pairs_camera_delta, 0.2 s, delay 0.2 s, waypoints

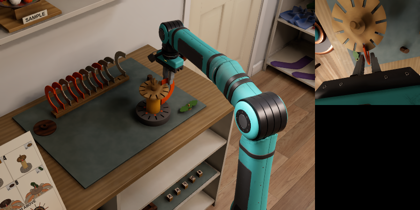R 43 -103 1686, -5 77 64, -69 -49 54, 18. Base. Camera 1176, 3 -76 -65

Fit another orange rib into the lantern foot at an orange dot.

position x=-5 y=-21 z=-17 rotation rx=+0.6 ry=-0.1 rz=-0.7 | base forward=+0 left=+1 turn_left=+0.0
